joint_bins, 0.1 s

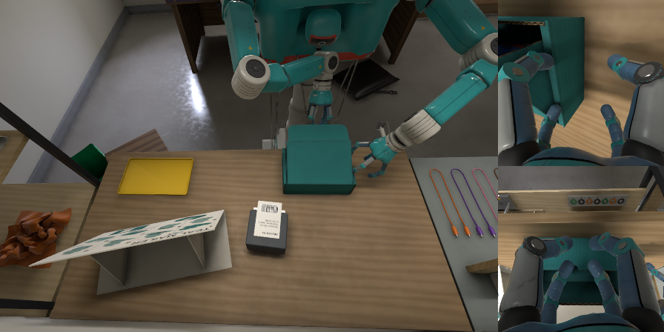R joints 75 11 -96 118 41 -99 84, 304 -5 90, 51 -3 -86, 64 68 35, 30, tips 0 -22 123, 22 0 123, 0 22 124, -22 0 123. L joints 60 43 -71 86 91 -59 -1, 478 118 75, -2 -44 -90, -67 67 -32, 80, tips 0 46 123, 47 0 123, 0 -47 123, -47 0 123. Torso joints 508. Base. Camera 919 -212 810, -52 -6 -85, 0 100 -7

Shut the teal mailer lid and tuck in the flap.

130 133 137 129 139 130 122 60 128 128 128 128 128 128 128 128 128 128 128 128 128 128 128 128 128 128 128 163 128 128 128 128 128 128 128 128 128 128 128 128 128 128 128 128
